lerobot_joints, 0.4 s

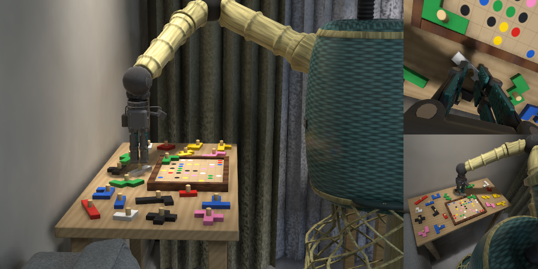R joints 120 29 51 110 -71 -61 -117, 689 -74 53, 0 0 -100, -6 100 0, 23. Torso joints 496. Camera 407 1596 502, 5 -97 -22, -100 -5 0
{"j1.pos": 119.6, "j2.pos": 29.3, "j3.pos": 51.1, "j4.pos": 109.6, "j5.pos": -70.8, "j6.pos": -61.1, "j7.pos": -117.0, "grip.pos": 21, "t1.pos": 496.3}

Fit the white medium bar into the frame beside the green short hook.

{"j1.pos": 118.6, "j2.pos": 28.8, "j3.pos": 50.2, "j4.pos": 109.6, "j5.pos": -71.7, "j6.pos": -59.7, "j7.pos": -116.4, "grip.pos": 0, "t1.pos": 496.4}
